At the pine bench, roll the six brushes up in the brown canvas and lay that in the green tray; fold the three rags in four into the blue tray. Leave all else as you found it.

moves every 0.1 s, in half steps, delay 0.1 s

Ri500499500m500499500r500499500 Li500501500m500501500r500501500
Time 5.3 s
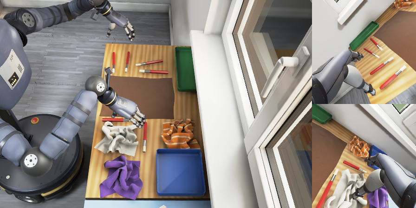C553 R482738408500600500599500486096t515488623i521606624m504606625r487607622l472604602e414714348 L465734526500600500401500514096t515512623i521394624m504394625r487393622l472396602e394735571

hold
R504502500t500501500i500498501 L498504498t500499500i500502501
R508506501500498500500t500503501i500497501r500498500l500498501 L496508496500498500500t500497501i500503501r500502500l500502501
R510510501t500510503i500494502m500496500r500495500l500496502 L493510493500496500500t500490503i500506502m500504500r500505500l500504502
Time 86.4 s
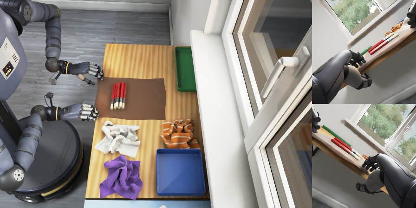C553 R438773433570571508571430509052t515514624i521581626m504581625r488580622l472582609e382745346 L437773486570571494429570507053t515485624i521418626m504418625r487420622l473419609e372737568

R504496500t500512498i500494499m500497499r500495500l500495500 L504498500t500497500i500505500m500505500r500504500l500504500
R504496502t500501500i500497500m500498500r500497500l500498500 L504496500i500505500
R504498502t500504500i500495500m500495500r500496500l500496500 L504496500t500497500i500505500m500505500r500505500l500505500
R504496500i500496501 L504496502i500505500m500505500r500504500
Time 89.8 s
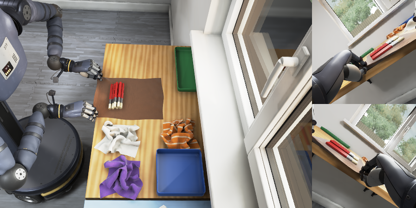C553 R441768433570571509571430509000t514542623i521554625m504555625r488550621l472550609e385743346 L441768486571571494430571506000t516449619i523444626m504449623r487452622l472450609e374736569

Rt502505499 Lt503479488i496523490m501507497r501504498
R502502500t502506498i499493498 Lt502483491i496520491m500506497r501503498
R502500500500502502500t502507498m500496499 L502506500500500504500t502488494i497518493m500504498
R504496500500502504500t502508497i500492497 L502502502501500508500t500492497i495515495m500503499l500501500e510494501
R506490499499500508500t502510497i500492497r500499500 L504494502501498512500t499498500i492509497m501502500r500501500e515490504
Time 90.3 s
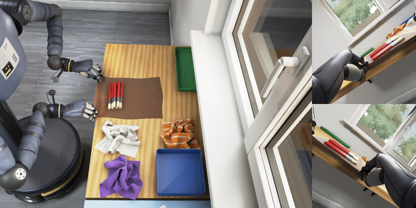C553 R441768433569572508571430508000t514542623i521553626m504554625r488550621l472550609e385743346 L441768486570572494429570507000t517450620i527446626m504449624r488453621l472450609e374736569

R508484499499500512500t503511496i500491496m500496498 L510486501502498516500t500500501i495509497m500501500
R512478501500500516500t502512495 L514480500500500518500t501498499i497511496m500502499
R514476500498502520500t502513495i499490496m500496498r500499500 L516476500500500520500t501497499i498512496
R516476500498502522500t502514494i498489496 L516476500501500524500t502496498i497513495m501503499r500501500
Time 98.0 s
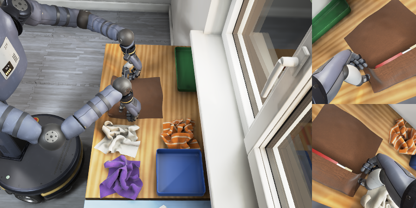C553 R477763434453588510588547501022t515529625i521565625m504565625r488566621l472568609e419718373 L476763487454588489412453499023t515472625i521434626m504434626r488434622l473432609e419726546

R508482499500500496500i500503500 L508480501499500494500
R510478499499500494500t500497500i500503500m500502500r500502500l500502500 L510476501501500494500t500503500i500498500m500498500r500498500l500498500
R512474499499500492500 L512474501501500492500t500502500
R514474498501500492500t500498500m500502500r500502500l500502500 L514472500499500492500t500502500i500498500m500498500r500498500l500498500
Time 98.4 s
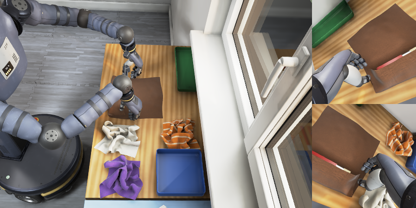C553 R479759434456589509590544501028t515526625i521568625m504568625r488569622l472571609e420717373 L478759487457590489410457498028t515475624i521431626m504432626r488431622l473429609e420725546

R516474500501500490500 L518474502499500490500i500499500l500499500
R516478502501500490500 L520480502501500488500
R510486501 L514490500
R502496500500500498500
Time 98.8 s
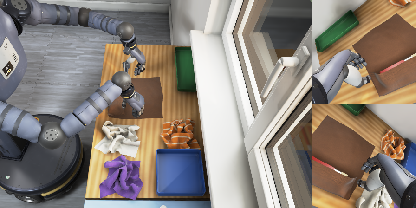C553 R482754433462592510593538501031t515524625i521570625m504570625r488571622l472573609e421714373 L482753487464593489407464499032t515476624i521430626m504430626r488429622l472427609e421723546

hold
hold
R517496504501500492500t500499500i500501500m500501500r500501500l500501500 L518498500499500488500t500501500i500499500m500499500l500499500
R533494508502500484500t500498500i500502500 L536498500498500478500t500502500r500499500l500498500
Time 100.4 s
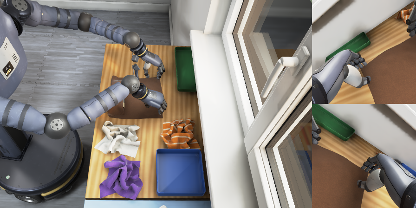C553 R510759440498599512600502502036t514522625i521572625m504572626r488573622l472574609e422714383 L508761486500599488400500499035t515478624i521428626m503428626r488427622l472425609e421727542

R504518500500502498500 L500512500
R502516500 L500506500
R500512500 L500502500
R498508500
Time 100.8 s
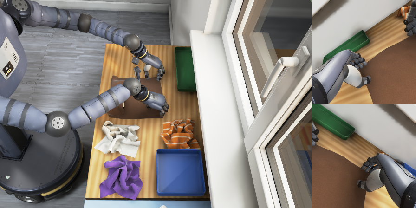C553 R511763440500599512600500501036t514522625i521572625m504572626r488573622l472574609e422716385 L508764486500599487400500499035t515478624i521428626m503428626r488427622l472425609e421728542

hold
hold
hold
R500500500 L500502500500500498500
R500502500500498498500 L500504500502500498500
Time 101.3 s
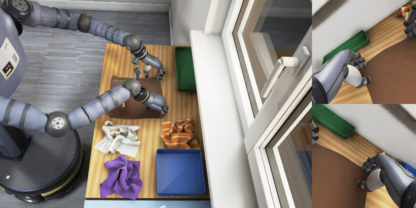C553 R511764440500599512600500501036t514522625i521572625m504572626r488573622l472574609e422716385 L508764486500599487400500499035t515478624i521428626m503428626r488427622l472425609e421729542

R500506500500498496500 L498506500502498498500e498498504
R500508498500500496500 L498508498502498496500
R500510498500500496500 L500510498502500496500
R498510500498500496500 L500510500502500496500
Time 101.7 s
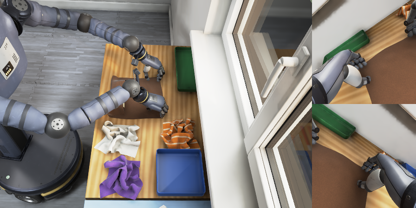C553 R511765440502599512600498502036t514522625i521572625m504572626r488573622l472574609e421717384 L508765486503599489400502498035t515478624i521428626m503428626r488427622l472425609e420729542

L498508500
R500504500500500498500 L498506500502500498500
hold
Rt501500500
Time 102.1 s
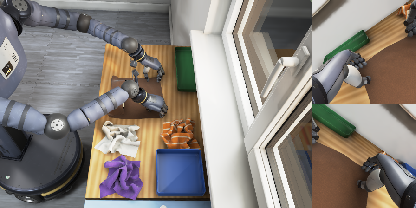C553 R511766440504599511600496502036t514522625i521572625m504572626r488573622l472574609e421718384 L508766486505599489400505498035t515478624i521428626m503428626r488427622l472425609e419729543

Lt501502500
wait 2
Rt501499500
R500506500 L500508500
hold
R500508502t501500500m500499500r500498500l500498500 L500506500i500501500m501501500r500502500l500502500
Rt501506499i500497499m500498499r500494500l500494500 Lt500496499i500504499m501502499r500507500l500507500
Rt501513498i500494499m500496499 Lt501490499i500506499m500504499
Rt502517496i500492498m500495498 L500508500t501487498i500507499m500504499
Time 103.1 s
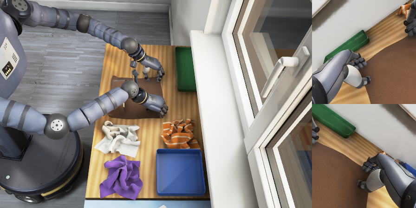C553 R511766440504599511600496502035t515522624i521572625m504571625r488571622l472572609e421719384 L508766486505599490400505498034t515478624i521429625m504429625r488430622l472428609e419730543

Rt501517496i500492499m500495499r500498500 Lt501488498i500506499m500503499r500502500l500502500
Rt501513496i500492498m500495499r500497500l501498500 Lt499503501i500499500m500500501l500500499
Rt500504499i500496500m500497500r500497500l501497500 Lt500500501i500501500m500501500r500503500l500503500
R500506500t499497502i500500501m500498501r500496500l500496500 L500504500t500499500i500502500m500502500r500503500
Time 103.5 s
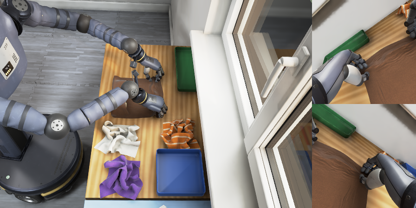C553 R511767440504599511600495502008t516541620i521562623m504566623r488566622l472568609e421719384 L508767486505599490400505498017t516466622i521436624m504433624r488435622l472433609e419730543

Rt499493503 L500506500t500499500i500502500r500503500l500503500
Rt499493503i500502501r500497500l500497500 Lt500501500m500501500r500502500l500502500
Lt499502501r500502500l500502500
Rt500496501i500502500m500501501r499500500l501500500 Lt499504501i500499501m500500501r500499500l500499500
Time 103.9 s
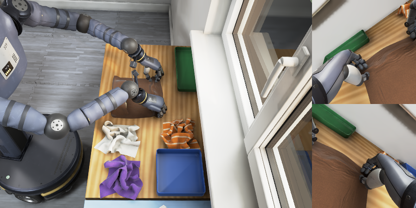C553 R511767440505599511600495502011t516536622i521562624m504563624r488562622l472563609e421719384 L508767486505599490400505498016t516466622i521437624m504434624r488438622l472436609e419730543

Rt500493502i500503501m500503502r500504500l500504500 Lt499506502i500497501m500499501r500496500l500496500
Rt499491502i500504501m500504502r500506500l500506500 Lt499507502i500496501r500494500l500494500
R500508498t499492502i500501501m500502502r500504500l500504500 Lt499505502i500499500m500500501r500497500l500497500
Rt499492501m500502501 L500508500t499505501
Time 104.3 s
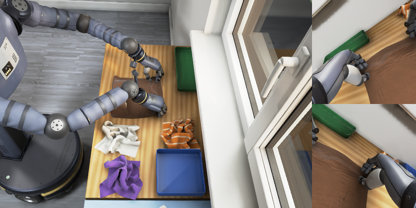C553 R511767440505599511600495502017t516533623i521566625m504564624r487566622l473568609e421719384 L508766486506599490400505498020t515468623i521434625m504434625r488434622l472432609e419730542

R500508498t499496501r500497500l500497500 Lt499503501i500503500m500503500r500502500l500502500
Rt500503500i500497499m500500501r500494500l500494500 Lt500496499i500503499m500501499r500506500l501506500
Rt501509498i500495498m500498499 L500508500t501489497i500506498m500502499
Rt501515496i500492498m500497499 Lt501486496i500507498m500503499
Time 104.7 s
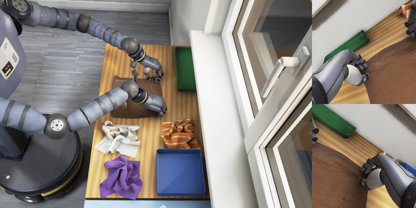C553 R511766440505599511600495502016t515533623i521564625m504564625r487562622l472564609e421719384 L508766486505599490400505498016t515467623i521437625m504436625r488437622l472435609e419730542

Rt501515495i500493498m500496499 Lt501487496i500506498
Rt501515494i500492498m500496500r500499500l500499500 Lt501485494i499508498m500505499r500501500l500501500
Rt502514494i500492497m500495499r500498500l500498500 Lt502485493i499509497m500505498r500501500l500502500
Rt501512495i500491497 L500506500t502485493i499510497m500505499r500502500
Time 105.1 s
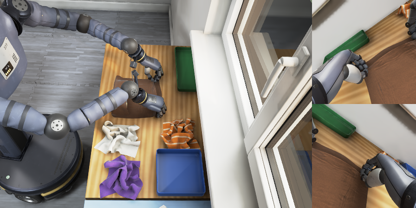C553 R511767440505599511600495502000t516548619i521557623m504559623r487560621l473562609e421719384 L508767486506599490400505498000t516456620i521441624m504440623r488440622l473438609e419730542

Rt501508497i499492497r500498500l500498500 Lt502486494l500502500
Rt501504499i499493498m500499500r500498500l500498500 Lt501488495i500509497r500502500
Rt501503499r500498501l500498500 L500508500t502486494i500511497m500504499l500502500
Rm500499501l500498500 Lr500502500
R500506500t502507497i500491497m500498500r500499501 Lt502483492i499513496m500505499
Rt503512494i499488496m500496499r500499500l500499500 Lt502479489i499516494m500506498l500501500
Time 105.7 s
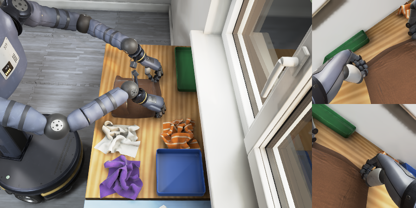C553 R511767440505599511600495502000t515550619i521557624m504557623r487556622l472558609e421719384 L508767486506599490400506498000t516456621i521441625m504441624r488444622l473441609e419730542

Rt503516492i499486495m500495499l500499500 Lt503476487i499517493m501507497r500501500l500501500
Rt504520489i499483493m500494498r500499500l500499500 Lt504474485i499519492m501508497
Rt504520488i499482492m500494498r500499500l500498500 Lt504473485l500501500
Rt504520488m501494498r500498500 Lt504473485r500501500
Ri498482492m501494498l500498500 Li501520492l500501500
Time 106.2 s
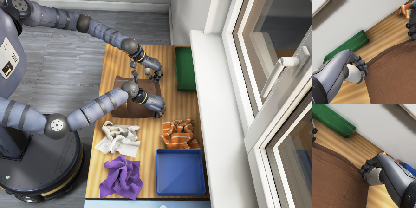C553 R511767440505599511600495502000t515553618i522556624m504554623r488554621l472556609e421719384 L508767486506599490400506498000t515455621i519441625m505443624r488445622l473443609e419730542

Ri499481492 Lm500508497l500501500
Rt504520488
Rt504520488m500494497r500499501 Lr500501500
R502502500500500500500t500490506i498498501m500499502r500496501l500494500 L502502500500500500500t505472485i501521492
Rt500490506i498497501
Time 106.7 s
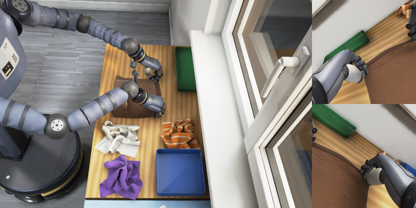C553 R511767440505599511600495502000t515553618i523555625m504553623r488552621l472555609e421719384 L508767486506599490400506498000t515455621i518440625m504443624r488446622l472444609e419730542

Rt500492505i498495500m500498502r500496500 Lt505472484i502522491l500501500
Rt500498503i499492499m500497501 Lm501509497r500501500
Ri499491498m500496501 Lt505472483m501509496l500502500
Rm500496501 Ll500501500
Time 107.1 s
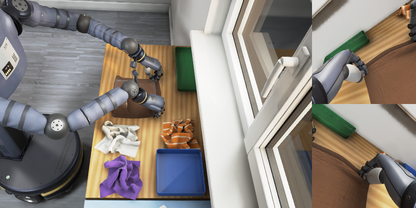C553 R511766440505599511600495502000t515548624i522556627m504551625r488548622l472549609e421719384 L509766486506599490400506498000t515454621i516440625m504443624r488447622l472445609e419730542

Rt501506498i498489497m500497499 Lt505473485i504521491m500509496
R498506500t500503498i499492497m500500499r500501500l500502500 L500502500t504479490i504518494m500507497
Rt500500499i499494498r500502500l500503500 L500502500500500502500t502482491i502517494
R500502498498500502500t500489500i499503499m500508500r500508500l500510500 L500498502502500504500t500487494i499514495m500504498r500499500l500499500
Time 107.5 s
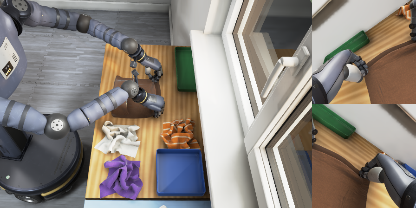C553 R511766440505599511600495502000t515547624i522554627m504549625r488547622l472549609e421719384 L509766486506599490400506498000t518455622i521440626m504444624r488447622l472446609e419730542

R500500498t500493500i499500499m500504500r500506500l500505500 L500496502t498500500i500506498m500499500r500495500l500495500
R500496500498502502500t500487500i500509500m500510500r500511500l500510500 L502496500502500502500t498511502i501500499m500496501r500492500l501493500
R500494500t500495500i500501499m500504500r500504500l501503500 L500494500t498512503l500493500
R500494500498500502500t500490500i500507499m500509500r500509500l500508500 L500494500500500502500t498516502i500494500m500494500r500493500l500493500
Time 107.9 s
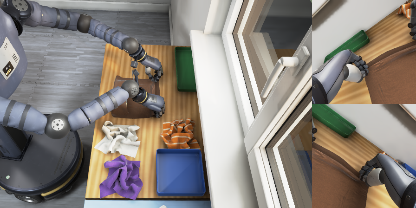C553 R511766440504599509600496502001t515539624i521556626m504555625r488555622l472557609e421718385 L509766486504600491400504498000t517457622i521442625m504442625r488443621l472441609e420729542

Rt500496500i500502499m500503500r500503500l500504500 L500496500500500502500t499507501i500496501m500497500r500497500l500496500
Rt500492500i500507500m500507500r500507500l500508500 L502498500t500506500i500494500m500495500r500495500l500494500
R502498500t500496500i500504500m500503500r500504500l500504500 Lt500502500i500497500l500497500
Rt500494500i500506500m500506500r500507500l500506500 Lt500505500i500495500m500495500r500494500l500495500
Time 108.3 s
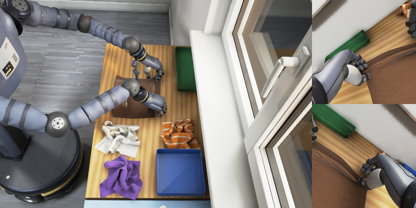C553 R511765440503600509600497502016t515531624i521562625m504562625r488562622l472565609e422717385 L509765487503600491400503498019t515470625i521437625m504437625r488437621l473434609e421729542

Rr500504500 L500498500t500502500i500497500m500497500r500497500l500497500
Rt500494500i500506500m500506500r500505500l500506500 Lt500505500i500495500m500495500r500495500l500494500
R500498500i500504500 L500498500t500502500i500498500m500497500r500498500l500497500
Rt500494500i500505500m500505500r500505500l500505500 L502498500t500506500i500495500m500494500r500494500l500495500
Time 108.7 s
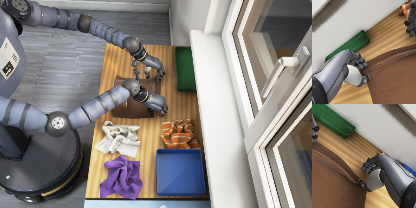C553 R511765440503600509600497502028t515525624i521568625m504569625r488569622l472571609e422717385 L509765487503600491400503498028t515474624i521432625m504432625r488431621l472429609e421728541

Rr500504500 Lt500503500i500497500m500498500r500497500l500498500
Rt500495500i500505500m500505500r500505500l500505500 Lt500506500i500494500m500495500r500494500l500494500
R502498500 Lt500503500i500497500m500498500r500498500l500498500
Rt500495500i500505500m500505500r500505500l501505500 L500498500t500506500i500494500m500494500r500495500l500494500
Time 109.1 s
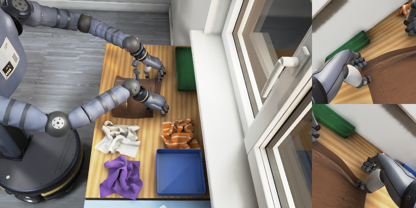C553 R512765440503600509600497502039t515520624i521574625m504574625r487575622l472576609e422717385 L509765487503600491400503498038t515479624i521427625m504427625r488426622l472424609e421728541

R500498500500500502500 Lt500503500i500498500m500498500r500498500l500498500
Rt500495500i500505500m500505500r500505500l500505500 L502498500500500502500t500506500i500495500m500494500r500494500l500494500
Ri500503500m500503500r500503500l500503500 Lt501503500i500498500m500498500r500497500l500498500
R502500500t501495500i500505500m500505500r500505500l500505500 Lt501506500i500494500m500494500r500494500l501496500
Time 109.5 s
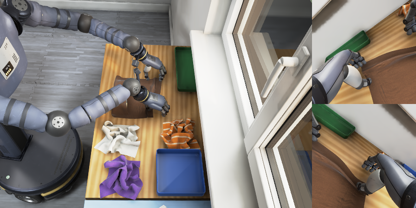C553 R512765440502600509600498502049t514515624i521579625m504579625r487580622l473582610e422716386 L509764487503600491400502498048t514484625i521422625m504422625r488421622l472419609e421728541

Ri500502500m500502500r500502500l500502500 Lt500502500i500498500m500498500r500498500l500498500
R500498500t500496500i500504500m500504500r500504500l500503500 Lt500505500i500495500m500495500r500496500l500495500
L500500500t500503500r500497500l500497500
Ll500498500
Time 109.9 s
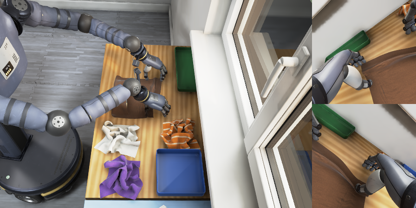C553 R512765440502600509600498502058t515510624i521583625m504583625r487584622l472586610e422716386 L510764487502600491400502498057t515489625i521417625m504417625r488417622l472414609e421728541

hold
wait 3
R500496500500500502500i500499500m500499500r500499500
R498490500500500504500t500503500m501500500r500497500l500497500
R498482500501500506500t500502500i500498500m500498500r500498500l500498500
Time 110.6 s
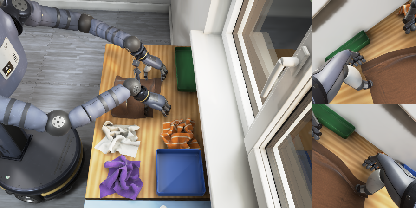C553 R512764440501600509600499502062t515509624i521585625m504585625r487586622l472588610e422716386 L510764487502600491400502498062t515491625i521415625m504415625r488414622l472412609e422728541

R496478498501500508500i500498500m500497500r500498500l500498499
R488480497499500508500t500505500i499497500m500499500r500495500l500496499
R479484496499500510500t500501500i500499500m500499500r500499500l500500499
R470492497499500510500l500501500
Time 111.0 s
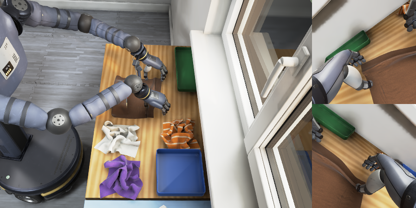C553 R510760440496600509600504502057t515511624i521583625m504583625r487582622l472584609e423714386 L510764487502600491400502498062t515491625i521415625m504415625r488414622l472412609e422728541

R462500498497500510500
R460504498497500508500
R466506498499500508500
R476512499
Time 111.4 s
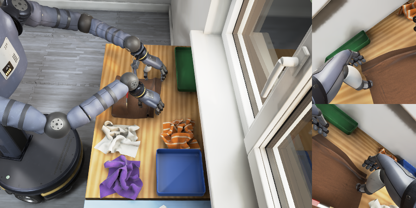C553 R503759439489599507599511501056t515512624i521582625m504583625r487582622l472585609e422715382 L510764487502600491400502498062t515491625i521415625m504415625r488414622l472412609e422728541

R488516499
R494518499
R496518500
R500516500
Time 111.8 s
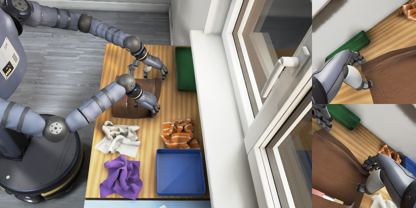C553 R499763439487599507599513501056t515512624i521582625m504583625r487582622l472585609e421717381 L510764487502600491400502498062t515491625i521415625m504415625r488414622l472412609e422728541

R504512502
R510506501
R514502500
R518502500t500500501
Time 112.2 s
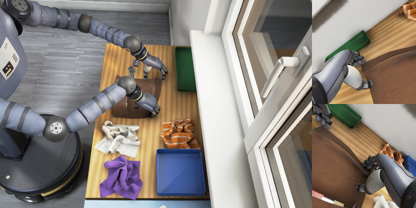C553 R500765439487599507599513502056t515512624i521582625m504582625r487582622l472585609e421718382 L510764487502600491400502498062t515491625i521415625m504415625r488414622l472412609e422728541

R518502500 Lt500499500i500501500r500501500
R518502500m500501501 Lm500501500
R520500500 L498502500m501500500r500502500l500502500
R520500502e510480519 L498504498502500500500t500495500i500503500m500502500
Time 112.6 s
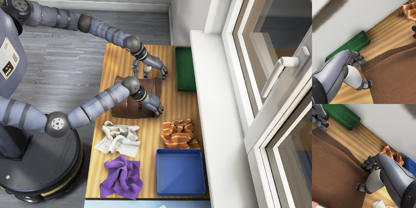C553 R504765439487599507599513501055t515511625i521582625m504581625r487582622l472585609e422716386 L510764487502600491400502498061t515491625i521415625m504415625r488415622l472412609e422728541

R518502502m500503501e510476515 L498504498t500498500m500503500r500502500l500502500
R518502500e510480519 L498504498502502498500t500493500i500504500m500502500
R518502500500500502500e507482523 Lt500501500i499500500m500501500
R514502500e504486520 Li500499500
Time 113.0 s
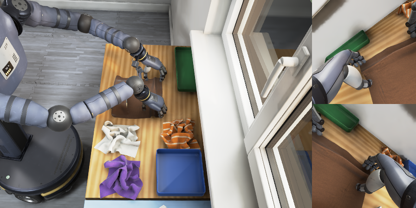C553 R508765439487599507599513501055t515512625i521582625m504581625r487582622l472585609e424712389 L509765486503600493400503499055t515487625i521418625m504417625r488417622l472415610e421728541

R510502499500500500500m500504501e503490512 Li500499500
Re500496502
hold
Rm500504501
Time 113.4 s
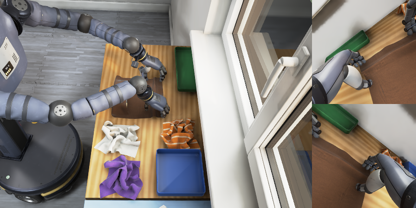C553 R510765439486599507599514502056t515512625i521582625m504582625r487582622l472585609e424710392 L509765486503600493400503499056t515489625i521418625m504417625r488417622l472415610e421728541

hold
hold
R500504500500500498500 L500502500
R498504500500500496500e498500486
R498506498499500492500m500503500e499500476 L500504500500498502500
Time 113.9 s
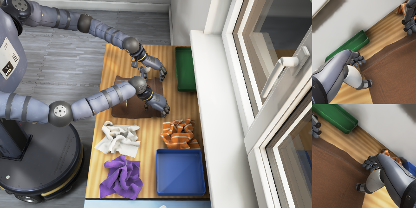C553 R510765440488599507599512502056t515512625i521582625m504583626r487582622l472585609e424710392 L509765486503600493400503499057t515489625i521418625m504417625r488417622l472415610e421729541

R496508498501500488500e498504468 L502504500
R496510498501500488500 L502506498500500502500
R496510500501500488500
R496508500501500490500 L500504500
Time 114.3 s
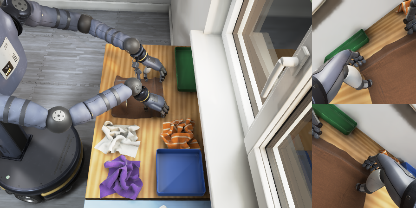C553 R510766439497600507600503502056t515512625i521582625m504583625r487582622l472585609e424710386 L509766486502600493400502498056t515489625i521418625m504417625r488417622l472415610e421729541

R496508500501500494500m500502501
L500504500
Rm500501501
hold
Rt500499499
Rm500500501
L500506500
Rt500502500i500498500m500497500r500498500l500498500 Lr500503500l500503500
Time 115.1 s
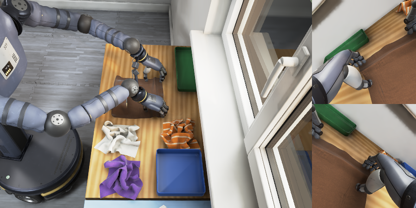C553 R510766439502600507600498502057t515511624i521582625m504584626r487582622l472585609e423712383 L509766486502600493400502498056t515489624i521418625m504417625r488417622l472415610e421729540

Rt500506500i500497500m500498499r500495500l500495500 Lt500492500i500504500m500502500r500506500l500506500
Rt500502500i500498500m500497499r500499500l500499500 Lt501485498i500508499m500504499
Rt500506500i500497500r500496500l500496500 Lt501479497i500510499m500506499
Rt500501500m500496500r500499500l500499500 Lt501482497i500509499m500507499r500504500l500504500
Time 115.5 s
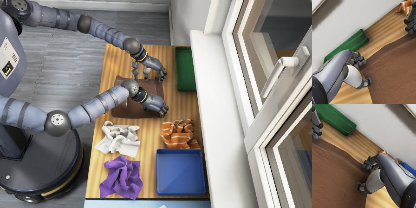C553 R510767439502600507600498502052t515514624i521580625m504582625r487580622l472582609e423712383 L509766486502600493400502498044t515480624i521423625m504420625r488422622l472421610e421729540

Rt501507500i500496500m500499500r500496500l500496500 Lt500492499m500506500r500506500l500506500
Rt501516498i499492499m500496500r500497500l500497500 L500504500t500500501i500503500m500505500r500507500l500507500
Rt501519497i499491499m500496500r500496500l500497500 L500506500t499517502i500492501m500496501r500496500l500495500
R500500500t501511498m500495500r500496500l500496500 L500500500t499516502m500494502
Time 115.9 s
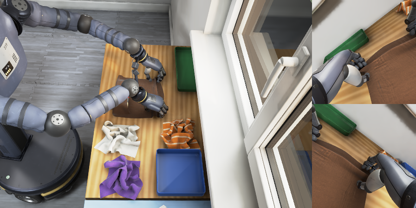C553 R510767439501600507600499502037t516524623i521573625m504579624r487576622l472577609e423712383 L509767486502600493400502498026t516469623i521430624m504427624r488429622l472427610e421729540

R500500500t500506499i500495500m500494500r500495500l500495500 Lt499517502m500493502
Rt500503500i500496500m500495500r500495500l500495500 Lt499512501
Rt500504500i500496500m500495500r500495500l500495500 L500504500t500509500
Rt500504500i500496500m500496500r500496500l500496500 Lt500506500
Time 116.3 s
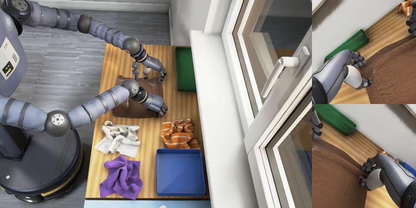C553 R510767439501600507600499502021t516534622i520567624m504572624r487570622l472572609e423712383 L509766486502600493400502498050t515486624i521422625m504421626r488422622l472419610e421729540

Ri500496500m500496500r500496500l500496500
Rm500497500r500496500l501496500 Lt500501500
Rt500502500i500497500m500497500r500496500l501496500 Lt500499500m499498500
Rm500497500r500497500l500497500 Lt500498500
